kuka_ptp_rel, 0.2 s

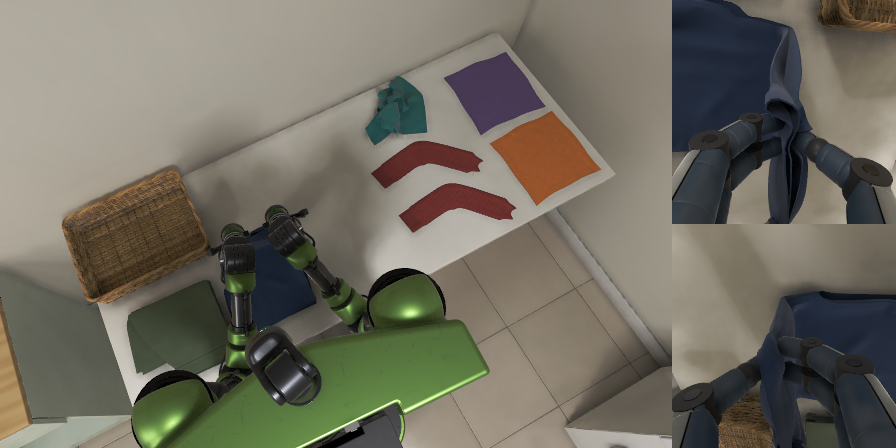R joints -24 4 126 -19 -80 -162, 532 -77 207, 22 0 -98, -98 -1 -22, 0, tips 0 -14 143, 12 3 145, -12 3 144. L joints -28 6 124 -22 -81 -159, 532 52 206, 21 0 -98, 98 0 21, 1, tips 0 12 144, 12 -7 146, -12 -6 145. Torso joints 652. Base. Camera -23 -60 1560, 34 -12 -93, -41 -91 -3

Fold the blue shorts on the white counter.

R: PTP_REL {A1 0.51, A2 0.72, A3 -1.45, A4 0.47, A5 0.43, A6 -0.15}
L: PTP_REL {A1 0.56, A2 0.68, A3 -1.43, A4 0.52, A5 0.48, A6 -0.15}
L: GRIP(0.0)
SET_base({forward -37.0, left 0.0, turn_left 0.00})
